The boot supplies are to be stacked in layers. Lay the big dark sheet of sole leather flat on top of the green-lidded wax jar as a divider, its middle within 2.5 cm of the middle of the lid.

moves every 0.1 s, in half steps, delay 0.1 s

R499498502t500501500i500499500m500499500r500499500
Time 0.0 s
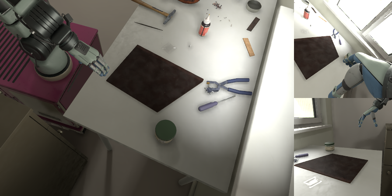C564 R456658358499600500595501469080t513490603i518589604m503590605r489590602l476588586e349581422

R508500503503504502500t500509501i500491501m500491500r500491500l500493504
R521502506511508506500t500511501i500487501m500488500r500488500l500491504
R534506509515514510500t500515501i500486501m500488500r500489500l501491504
R547510512520520513500t500513500i500488500m500488500r500488500l501491503
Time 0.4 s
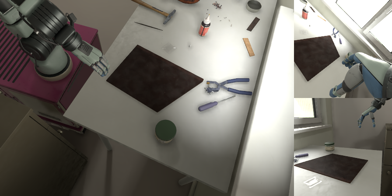C564 R460659359495600507593507464064t513500605i518577606m503579605r489579602l477579590e355579421

R554514515522526517500t500512500i500489500m500488500r500488500l500490502
R556514516521528519500t500501500i500501500m500499500r500493500l500494501
R556514519518528519500t501513499i500495500m500497500r500494500l500493500
R556516519515530520500t500503500m500496500
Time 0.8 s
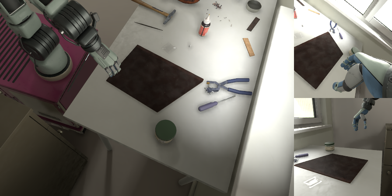C564 R472662363485596524582526449048t513510605i518570606m503572605r490569602l477570592e372577417

R555518518511530519500t500511499i500493499m500495499r500497500l500497500
R555520521511532519500t502523494i500485497m500490498
R554522522506532518500t500504500i500497500m500499500
R554522522503532518500t499493501i500503501m500500501
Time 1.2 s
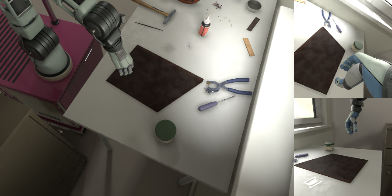C564 R484667367478591535563540434019t514529602i518557604m503563604r490566602l477567592e387577411

R555524524501534518500m500502501
R555524524499534517500
R553526524495534516500t500496500
R553528524493534515500
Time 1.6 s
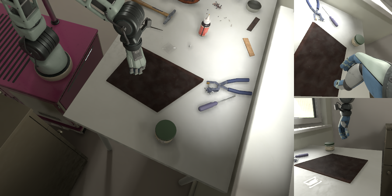C564 R496673372476588540539547421037t512515605i518565606m503565605r490566602l477567592e403579406

R551528525489534514500
R548528526487534513500
R547528527486534512500
R547530527484534510500
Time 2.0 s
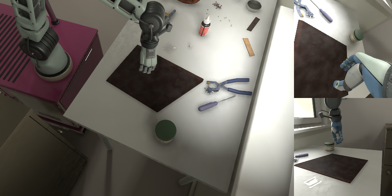C564 R507679377477589538513542410038t512514604i518565606m503565605r490566602l477567592e418583405

R548530530481532508500
R546530529479530507500
R543530529478530505500
R540530530475530503500
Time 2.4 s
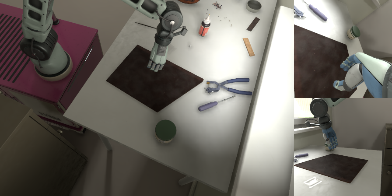C564 R516686382479593531491530405038t512514604i518565606m503565605r490566602l477567592e430587407

R539530531474528500500
R539530534474528500500
R538530533473526499500
R537528534470524496500
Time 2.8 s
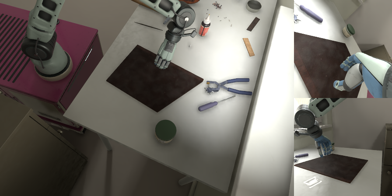C564 R526694389483598514468508405038t512514604i518565606m503565605r490566602l477567592e446597415

R534528535469524494500
R533528536471522492500
R528526532472520493500
R523522529475516493500
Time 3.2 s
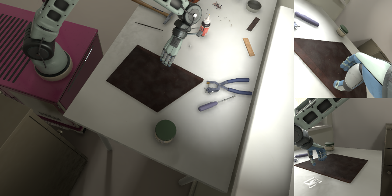C564 R534700396488599494453489412038t512514604i518565606m503565605r490566602l477567592e457605425

R517514521482512493500
R508506512491506495500
R503502505
R499500502498500499500
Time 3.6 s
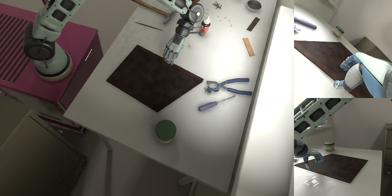C564 R536703398491599486448483416038t512514604i518565606m503565605r490566602l477567592e460609429

hold
hold
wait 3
R497496498
hold
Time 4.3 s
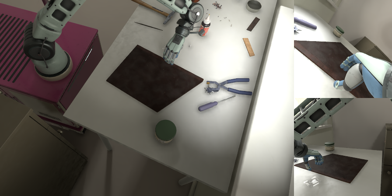C564 R536703398491599486448483416038t512514604i518565606m503565605r490566602l477567592e460609429

hold
hold
R495510493
R490522487
R488522486500502500500
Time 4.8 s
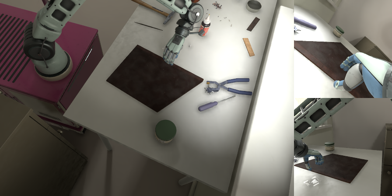C564 R536705397491599486448483416038t512514604i518565606m503565605r490566602l477567592e460609429

R488514486
R486506486
R480500484
R470498476
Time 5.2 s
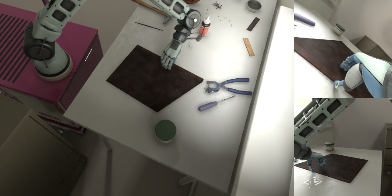C564 R533708394491599486447483417038t512514604i518565606m503565605r490566602l477567592e460609428

R459500468
R450500457t500503500
R443500452
R439500449t499504500
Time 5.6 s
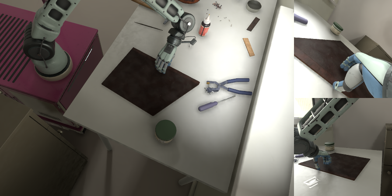C564 R524707387492599486447484417041t513511604i518565606m503565605r490566602l477567592e454603425

R437500450t499505500
R437502450
R440502450
R439500449t499504500
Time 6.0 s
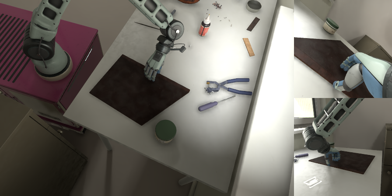C564 R511707376492599486447484417040t513512605i518565606m503565605r490566602l477567592e447597421

R437502450t499504500
R439502451t499504500
R440502450t499504500
R439502449
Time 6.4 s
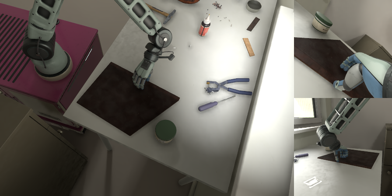C564 R499707366492599486447484417039t513514605i518565606m503565605r490566602l477567592e440593417

R439502451
R447502458
R456502465499500502500
R467502474
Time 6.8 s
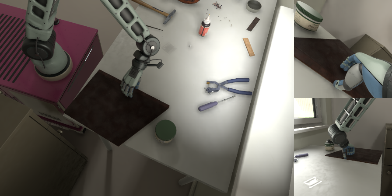C564 R487707356492599486447484417037t513515605i518565606m503565605r490566602l477567592e434589414

R478500483t499502500
R486490489500500500500
R490480490504500498500t498503499
R483472476513498493500t500501499
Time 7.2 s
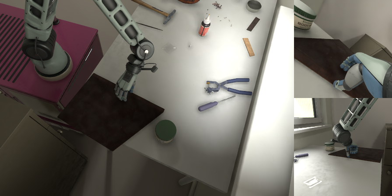C564 R483706353492599487447485416037t512515605i518565606m503565605r490566602l477567592e431588413

R471470456522496489500t501498500
R459474442527496486500
R454480435531496484500
R452484431534494483500t500499500
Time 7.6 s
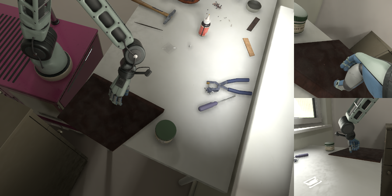C564 R477701343501600504449504414038t512514604i518565606m503565605r490566602l477567592e418583406

R452486429534494483500
R454490430531496484500
R454492430531496484500
R452492431532494482500
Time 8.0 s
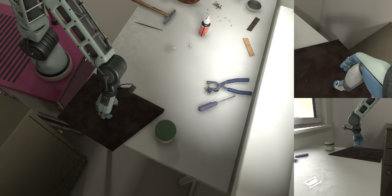C564 R467699329513595529454532417038t512514604i518565606m503565605r490566602l477567592e412582397

R452494431532494482500
R452496429532494485500
R454500430532494485500
R454502433531494484500
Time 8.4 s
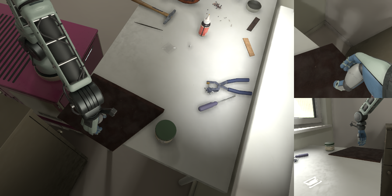C564 R457698314523583551462556426038t512514604i518565606m503565605r490566602l477567592e411585384

R454508433532494482500e497528411
R457524438534494483500
R463538450532496485500
R480548471528496487500
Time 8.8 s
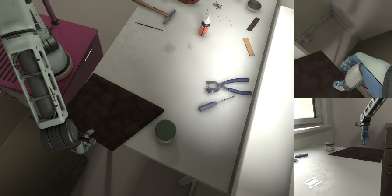C564 R448701300530564571473577442038t512514604i518565606m503565605r490566602l477567592e411593364

R493548492522496489500
R500534503513498493500
R499516504507500495500
R500506503
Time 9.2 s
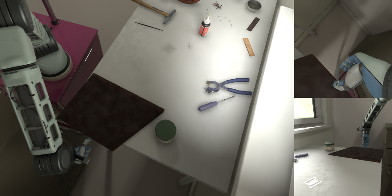C564 R447710298533551580480586453038t512514604i518565606m503565605r490566602l477567592e412598354

hold
hold
R499496502
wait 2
R499496504
R499496507
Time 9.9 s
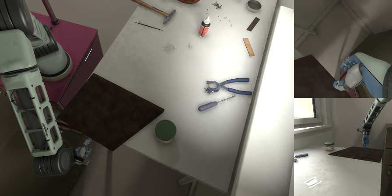C564 R447711298533550580481586454038t512514604i518565606m503565605r490566602l477567592e412598354

hold
hold
hold
R508498509507500498500t500505500i500494500m500495500r500495500l500494500
R519500518515500494500
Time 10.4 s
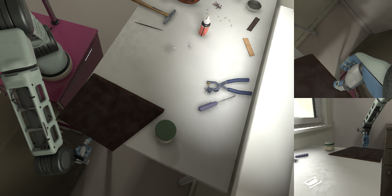C564 R447710299533550580481587454038t512514604i518565606m503565605r490566602l477567592e413598354

R526502526519500492500t500505500i500494500m500495500r500495500
R526500531519500492500t500504500i500493500m500495500r500494500l500495500
R522500530518500494500t500504500i500493500m500495500r500495500l500495500
R519500528515500494500t500504500i500493500m500495500r500494500l500495500
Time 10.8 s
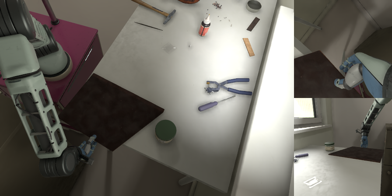C564 R452711305536537586486593466025t513519604i518556606m503558605r490559602l477560592e414601351

R512498520509502495500t500504500i500493499m500495500r500494500l500495500
R506498515507502498500t500504500i500493499m500495500r500494500l500495500
R503498510504500498500t500504500i500494500m500495500r500494500l500495500
Rt500505500i500495500m500495500r500494500l500495500
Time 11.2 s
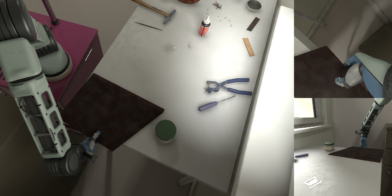C564 R455711308537529588488596473014t513524605i518548605m503552605r490552602l477554592e414602350

Rt500505500i500501500m500495500r500494500l500495500
Rt500505500i500501499m500495500r500494500
Rt500505500m500495500r500499499l501501500
R499494502t500505500m500495500
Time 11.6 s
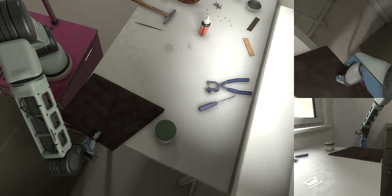C564 R455711308537529588489596474005t513529605i518548605m503547606r489546603l476549592e414602350

R499484502505500497500m500499500r500501499
R499472502513500493500t501513495i499493498m500495497r501497499l500499500
R497460500522498489500t503526487i499486494m501490494r501495498
R499450502528498484500t505534478i499480490m501486492r501493497l500498499
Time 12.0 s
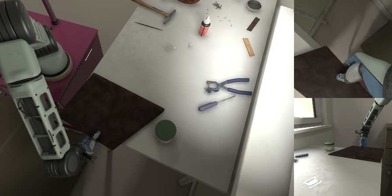C564 R455707308538521590492598480001t513534604i517547605m503547606r490547602l477551592e412602348

R499448502531500484500t505532479l500498499
R500450503532500485500m500485492
R501454506531498484500t504532480
R501460506531498484500t504534479m499486493r500497499
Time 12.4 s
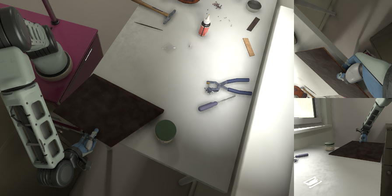C564 R456696309539496592504600502000t514533604i517545604m505546605r490544601l477549591e409605343

R501462506532498482500i500483492r500498500
R501464508532498482500
R501472508530500485500
R504480508522500489500
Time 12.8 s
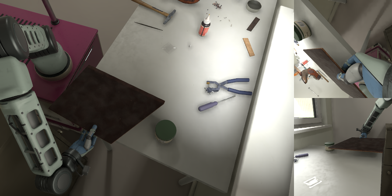C564 R456688310536473589516596523000t513533604i517546604m503546605r490544602l477549591e407608339

R501488506513500493500
hold
hold
hold
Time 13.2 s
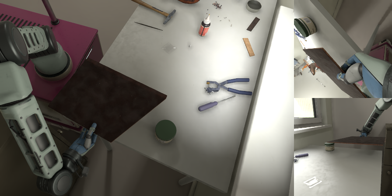C564 R456686310534465587520593529000t513533604i517546604m503546605r490544602l477549591e407609338

R514496498504504498500
R530496491504510498500
R548494485503516500500
R563494479501522498500
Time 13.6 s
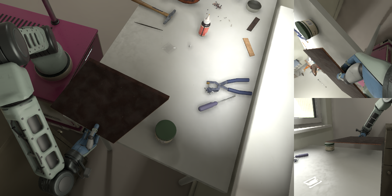C564 R461686308539465585522593529000t513533604i517546604m503546605r490544602l477549591e409610337

R580494474501528498500
R589494468501532498500
R593494467498534499500
R593498469498534499500t503534479i499482491m502485492
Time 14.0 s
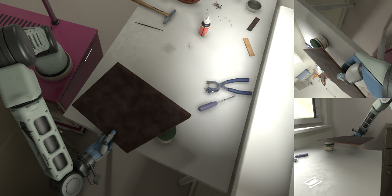C564 R479686301555466576527594522000t513533604i517546604m503546605r490544602l477549591e413612337

R585502473501532498500
R576506476503528500500
R553516481500520500500
R538522487499514502500
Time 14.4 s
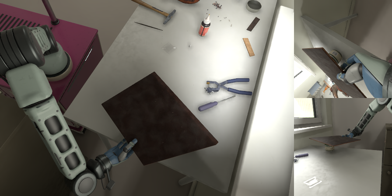C564 R497688294570468563530594515000t513533604i519545604m502545605r490544602l477549591e418614337

R521522493498508503500
R508518499496504505500
R500512503496502505500
R500506503498500503500
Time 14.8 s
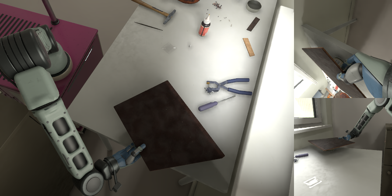C564 R501694293575473561527596510000t514533604i519545604m502545605r490544602l477549591e421615337

hold
hold
R498496503
hold
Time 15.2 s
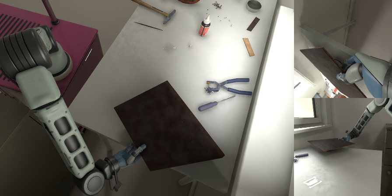C564 R501695293575474561525596509000t513533604i519545604m502545605r490543602l477549591e421615337

hold
Rm503486491r500499500
R499498502497500500500t500519491i498491496m502492496
Rt499500500i500499500m500499500r500500499
Rt500498500i500501500m499502500r500502500l500502500
Rt500498500i501503500m499503500r500503500l500503500
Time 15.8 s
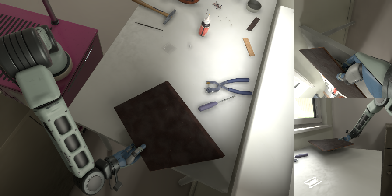C564 R501695293575476561525597508000t513532604i518545604m503544605r490543602l477549591e421615338

Rt500498499i501504500m499505500r500505500l500505500
Rt500493500i501509501m500508500r499510501l500508500
Rt499485500i500519500m500512500r500514501l500513501
Ri499519500m501513500
